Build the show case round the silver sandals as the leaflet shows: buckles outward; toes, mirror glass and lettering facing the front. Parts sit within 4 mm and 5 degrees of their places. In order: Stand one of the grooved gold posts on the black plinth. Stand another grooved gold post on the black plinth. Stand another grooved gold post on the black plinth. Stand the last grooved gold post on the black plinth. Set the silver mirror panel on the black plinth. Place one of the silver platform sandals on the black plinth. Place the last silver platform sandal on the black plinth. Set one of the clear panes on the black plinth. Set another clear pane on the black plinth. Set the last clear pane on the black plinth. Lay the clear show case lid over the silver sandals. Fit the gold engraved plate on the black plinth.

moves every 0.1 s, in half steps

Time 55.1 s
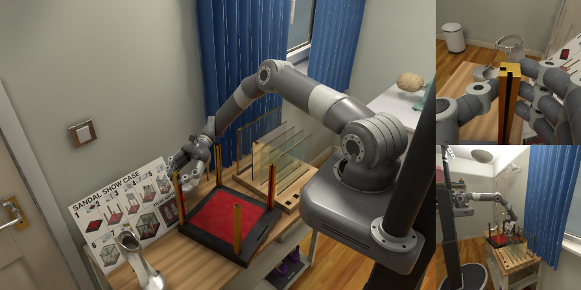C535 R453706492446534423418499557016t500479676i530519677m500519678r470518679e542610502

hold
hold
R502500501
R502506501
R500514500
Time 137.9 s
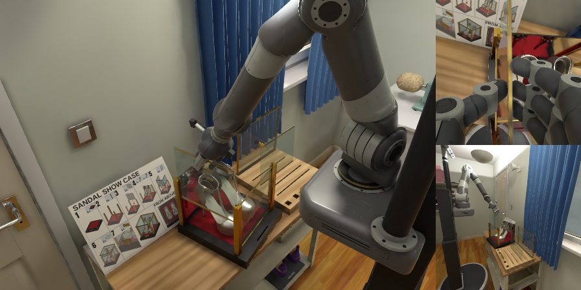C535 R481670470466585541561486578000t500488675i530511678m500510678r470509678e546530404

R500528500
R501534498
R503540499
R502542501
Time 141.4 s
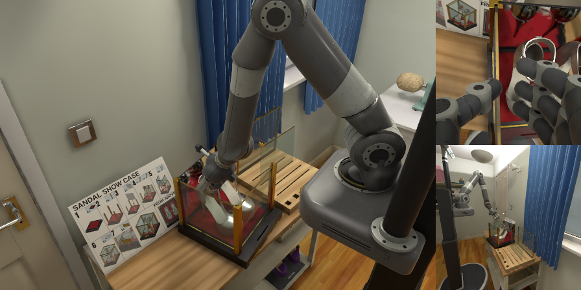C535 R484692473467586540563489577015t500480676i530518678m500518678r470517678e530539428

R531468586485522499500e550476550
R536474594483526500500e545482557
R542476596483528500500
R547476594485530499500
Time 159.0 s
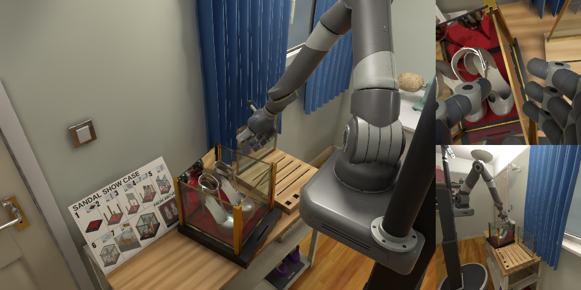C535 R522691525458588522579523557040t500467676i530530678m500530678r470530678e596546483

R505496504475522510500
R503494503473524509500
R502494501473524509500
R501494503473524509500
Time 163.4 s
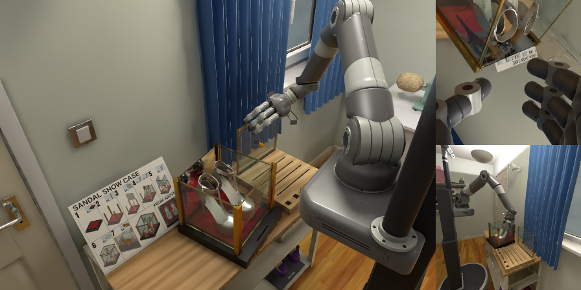C535 R529679539418549470488435425040t500467676i530530678m500530678r470530678e594566500

R508504513470522500500
R508504513472524501500
R510506514472522501500
R510508514470522502500
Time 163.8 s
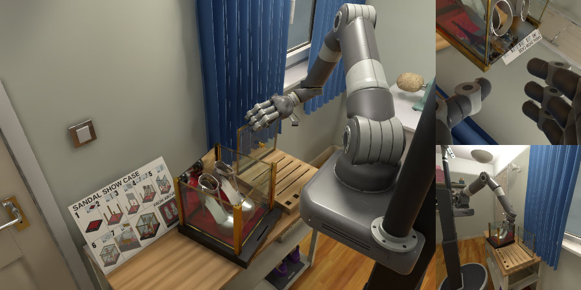C535 R530680542414544473478421442040t500467676i530530678m500530678r470530678e597570502

R511510517470522502500
R511510517471522502500
R509508516471522502500
R510510514470520502500
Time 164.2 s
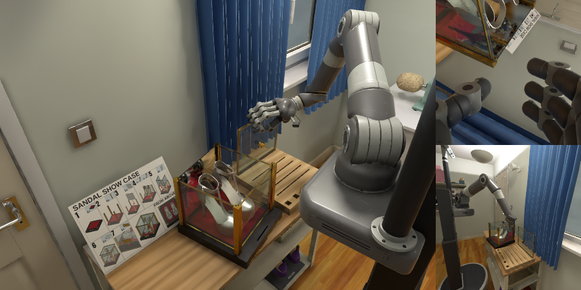C535 R533682547409536480470409470040t500467676i530530678m500530678r470530678e602575504

R512510515469520504500
R512512515471522504500
R513514517471522504500
R513516516471520504500
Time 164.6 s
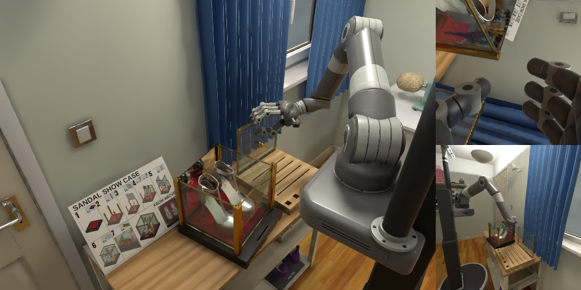C535 R535685550405530487471404497040t500467676i530530678m500530678r470530678e606581506

R515518516470522506500
R513518517472522507500
R513518517472522507500
R513520516470520506500
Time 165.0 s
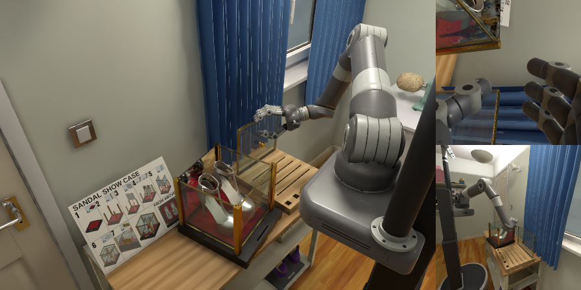C535 R538688554403524496476405520040t500467676i530530678m500530678r470530678e612587507

R513522516470520506500
R515524516471522509500
R515526516471522509500
R515528516471522509500
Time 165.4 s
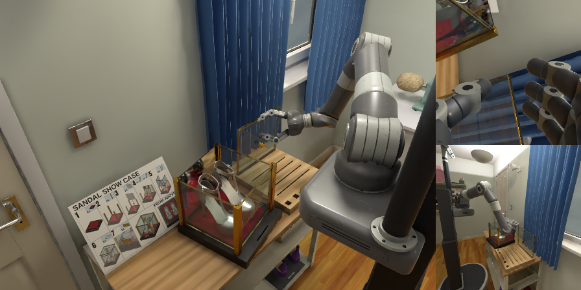C535 R542694559402517508489413548040t500467676i530530678m500530678r470530678e617594507

R515528516472520511500
R515528516472520511500
R517530517472522511500
R516530514472522511500
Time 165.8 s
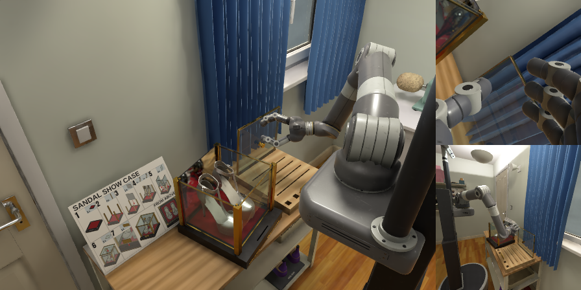C535 R545701563403512521505425566040t500467676i530530678m500530678r470530678e622603507

R516534514474522514500
R514538514474522514500
R516540514476522515500
R516540514475522516500
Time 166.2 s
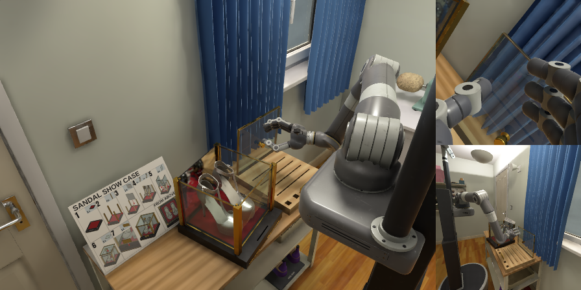C535 R549709566406506535525442578040t500467676i530530678m500530678r470530678e627613506

R516540514475522516500
R516542514475522516500
R516544514477522517500
R516546514478522520500
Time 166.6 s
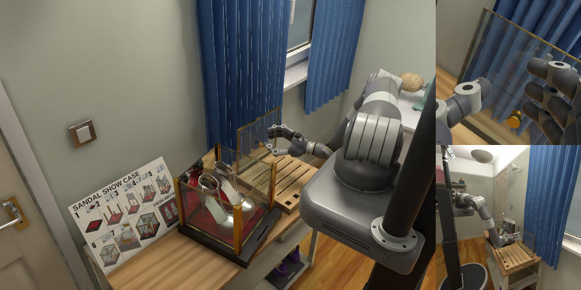C535 R553719570413502549544462581040t500467676i530530678m500530678r470530678e631625504

R514550514478522520500
R515554512478522520500
R513554511480524520500
R515556512482524521500
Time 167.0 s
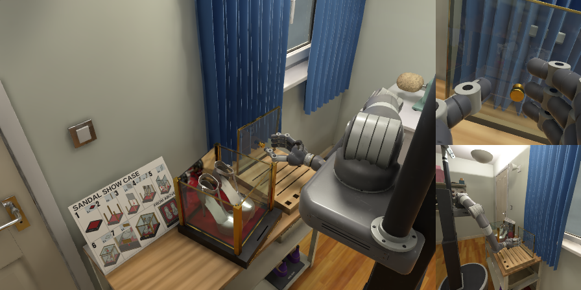C535 R556731573422497563563484576040t500467676i530530678m500530678r470530678e634640499

R513550511482522521500
R512544509483518517500
R508530507490512511500
R503516503494508504500
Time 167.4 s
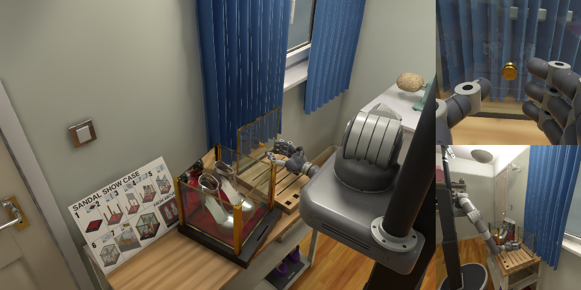C535 R558739575430495571571499570040t500467676i530530678m500530678r470530678e634652495

R501506503497504501500
R500500500
hold
hold
R494500504
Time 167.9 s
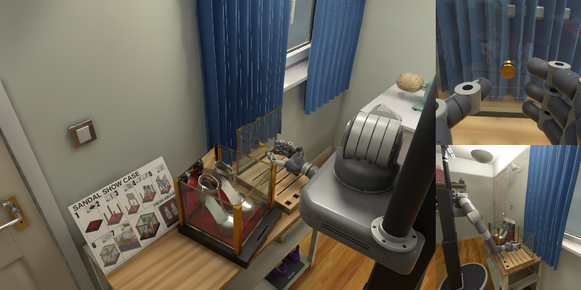C535 R559739576431496572572500569040t500467676i530530678m500530678r470530678e634652495

R490498511
R479498522
R472498530
R470498530
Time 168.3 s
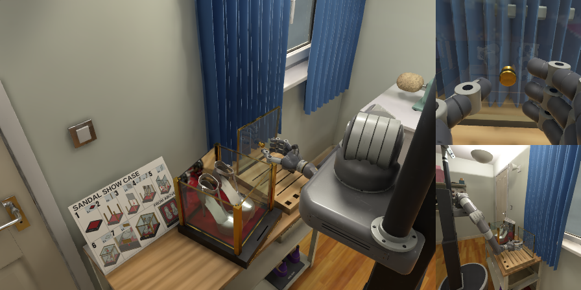C535 R553739581431496572572500569040t500467676i530530678m500530678r470530678e630653497

R473498528
R475498527
R477498523
R484498515
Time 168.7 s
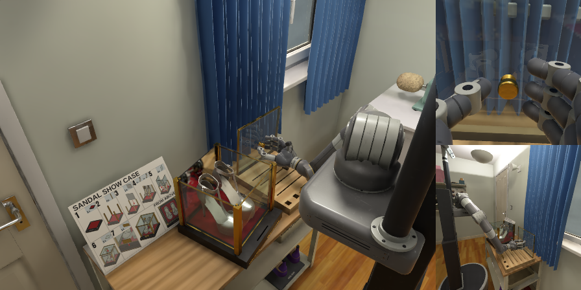C535 R548739587431496572572500569040t500467676i530530678m500530678r470530678e624655499

R493498508t500505500i500495500m500496500r500495500
R497500503t500506500i500494500m500495500r500494500
R497500501i500494500r500494500
Rt500506500i500494500m500495500r500494500
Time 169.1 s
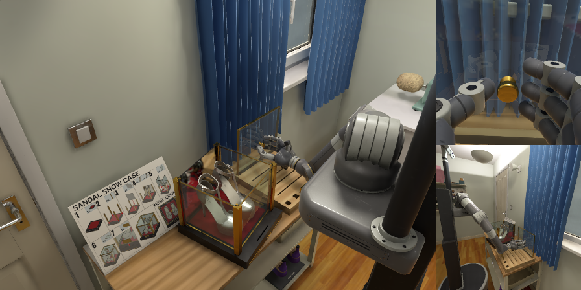C535 R547739587431496572572500569030t500472676i530524678m500526678r470525678e623655499

Rt500506500i500494500m500495500r500494500
Rt500506500i500494500m500495500r500494500
Rt500501500i500494500m500495500r500494500
Ri500494500m500499500r500494500
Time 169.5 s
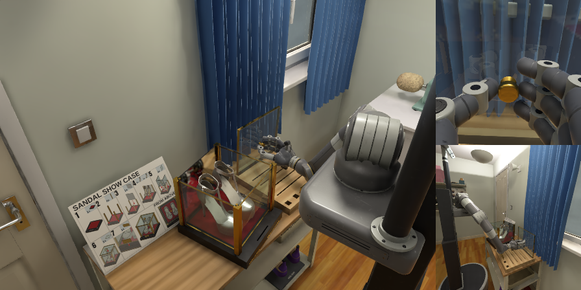C535 R547739587431496572572500569023t500475677i530517678m500522678r470517679e623655499

Ri500494500r500494500
Ri500494500m500501500r500494500
Ri500494500r500494500
Ri500494500r500494500
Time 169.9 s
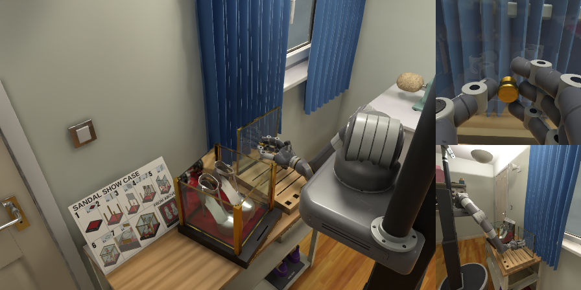C535 R547739587431496572572500569024t500475676i530510679m500523678r470510679e623655499

Rt500506498i500498499m500496499r500498499
Rt500514495i500495497m500492498r500495497
Rt500522491i500492495m500488496r500492495
Rt500522491m500488496r500492496
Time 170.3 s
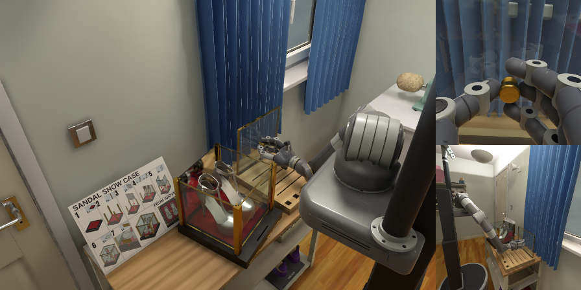C535 R547739587431496572572500569020t500479675i530503675m500522678r470503675e623655499

Ri500494497m500486495r500494497
Ri500497499m500484495r500497499
hold
hold
R503494503
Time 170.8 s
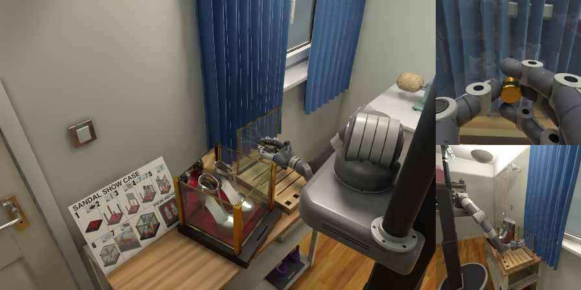C535 R547739587431496572573500569019t500480675i530499673m500523678r470499673e623655499

R503486503
R504468501
R503448499
R501432496499498497500i500499500m500482494r500499500
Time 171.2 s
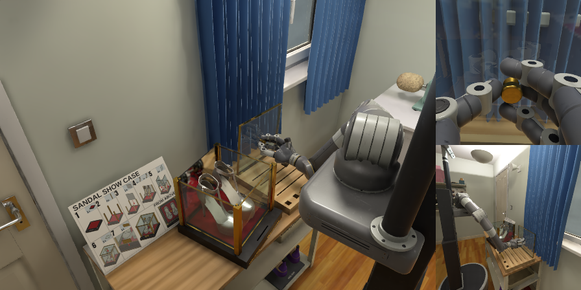C535 R547733587432496573573500568019t500481675i530499673m500523678r470499673e626649500

R502422494
R506412489496498492500
R511404481493500489500e542386501
R511398474492500487500t500516493m500480493e547374487
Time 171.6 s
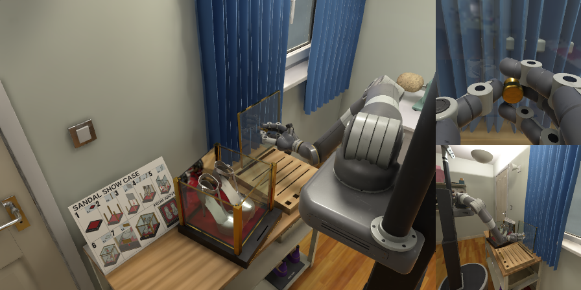C535 R549714585432503573573499568019t500482674i530498673m500524679r470498673e635627502

R511396470491498484500
R509400469491498484500
R506406466489498483500
R500410464487498483500
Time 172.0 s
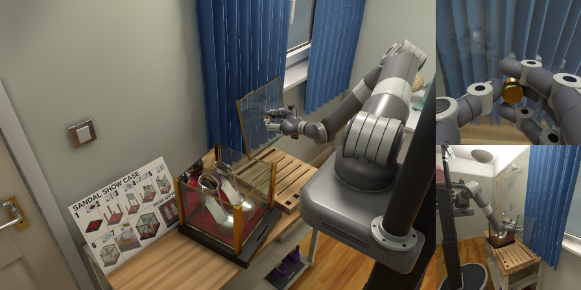C535 R551693578433519572573495569019t500482674i530498673m500524679r470498673e639595497

R497414461487498483500
R494420459488498481500
R490426458488498481500
R485430454486498480500
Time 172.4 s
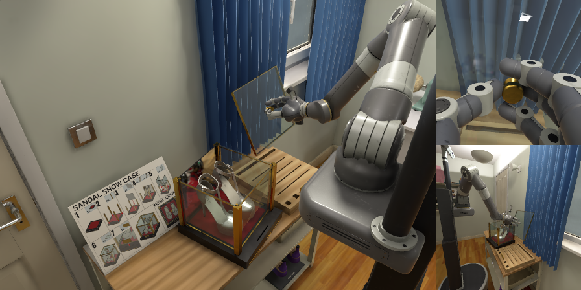C535 R551676568437537568571492570019t500482674i530498673m500524679r470498673e631565488

R481434448482500479500
R472440441480500478500
R468450437481498476500
R460460434479498475500
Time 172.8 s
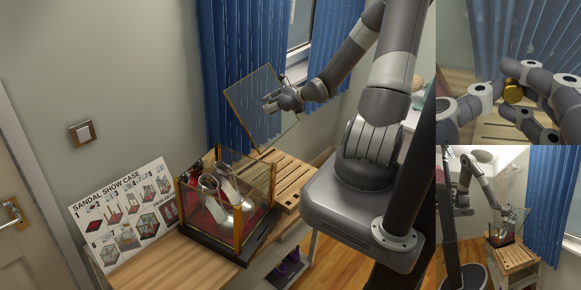C535 R545664555445557561569490572019t500482674i530498673m500524679r470498673e615541472

R453468430475498474500t500515494m500479493
R446480425475498474500
R443492424475498474500
R437504426475498474500
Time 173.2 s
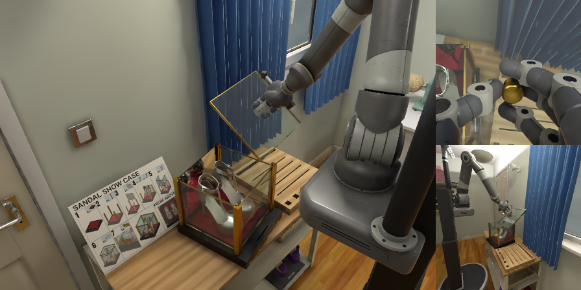C535 R535661538458577548566490574019t500482675i530498673m500524679r470498673e598528457

R436512430475498476500
R434518431477496477500e443500494
R437524433477496477500e450508509
R435532434476496478500e448516526
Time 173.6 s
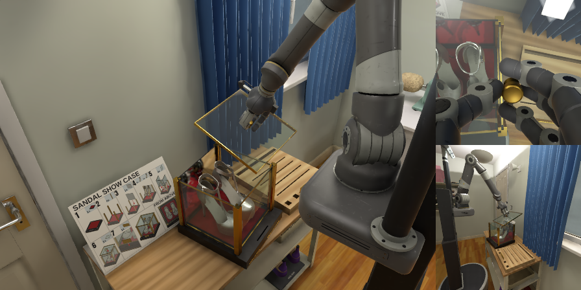C535 R522666522473591531563492578019t500482675i530498673m500525679r470498673e584527455

R431538432476496478500e445524540
R432544430476496478500m500478492r500499500e442532549
R433546433478496479500e438540552
R439548440479496482500e438544552
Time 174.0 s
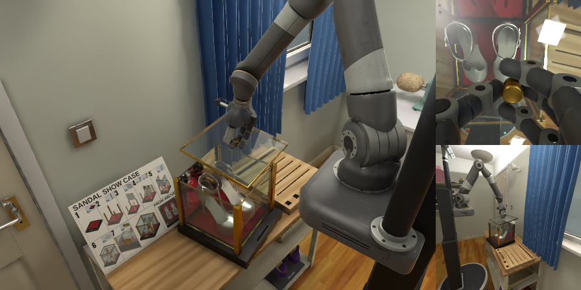C535 R507677506489599513559496580019t500482675i530498673m500525679r470498673e571534465

R448548449482496485500e441546546
R466546464488496491500
R483540481495498496500
R496524494498500499500
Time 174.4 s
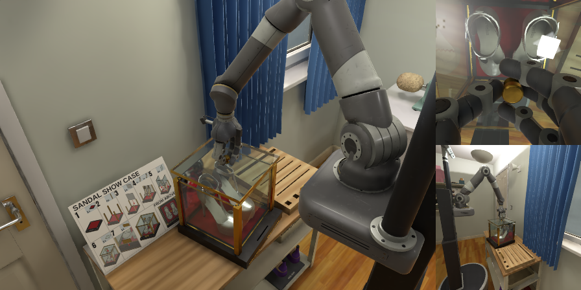C535 R499688498497600503557499582019t500482675i530498673m500525679r470497673e560543474

R499510497
R500502500
hold
hold
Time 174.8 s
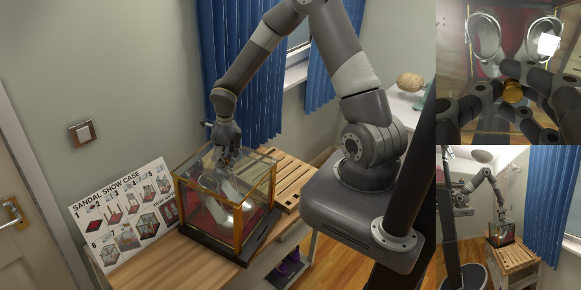C535 R499690498497600502557500582019t500482675i530498673m500525679r470497673e559544475

R500498500
R500502500501500498500
R499510502501500496500
R499514502502498494500t500515494i500499500m500477492
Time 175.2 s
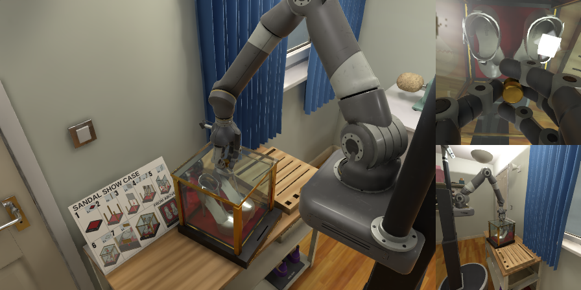C535 R498692498499600503557498582019t500482675i530498673m500525679r470497673e557545475

R499514502502498494500
R497512501
R500510500
R500508500
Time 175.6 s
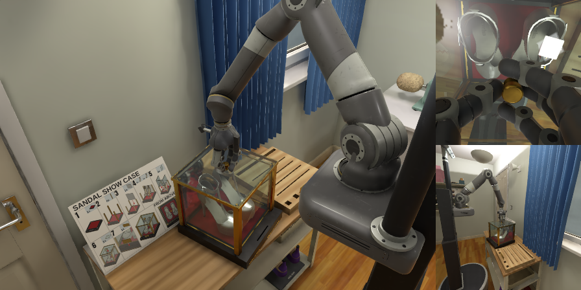C535 R498696498501600503556497583019t500482675i530498673m500524679r470497673e554547476

R500506500
R500506500
R501504498
R501500498
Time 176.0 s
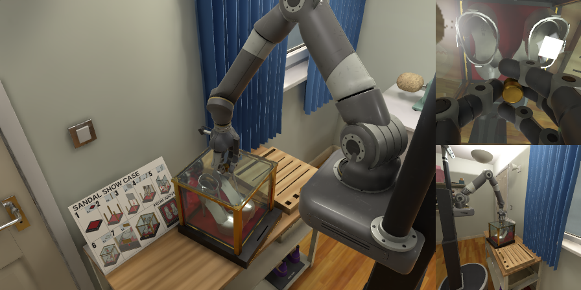C535 R498697498501600503556497583019t500482675i530497673m500524679r470497673e553548477

Rm500476491
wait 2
R502500501t500509497m500486496
Rt500501500m500499500
Rt500499500i500501500m500501500r500501500
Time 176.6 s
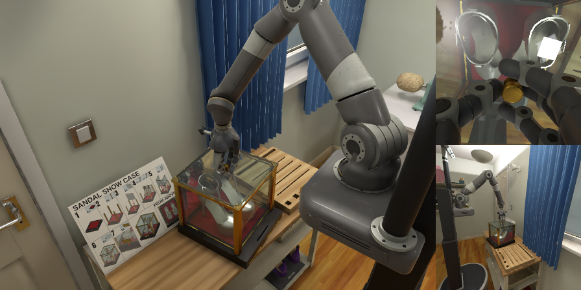C535 R498698498501600503556497583021t500481676i530497673m500526679r470497673e553548477

Rt500497499i500503500m500502499r500503500
R500500500t500496499i500505500m500503499r500505500
Rt500493500i500513502m500506499r500513502
Rt500486501i500520503m500512500r500520503
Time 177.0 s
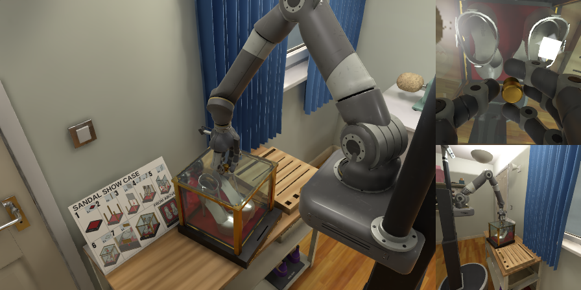C535 R498698498501600503556497583031t500476675i530506674m500530678r470506674e553548477

Rt500490501i500518503m500508500r500518503
Ri500520503m500502500r500520503
Rt500496500m500496500
Rm500494499r500509501
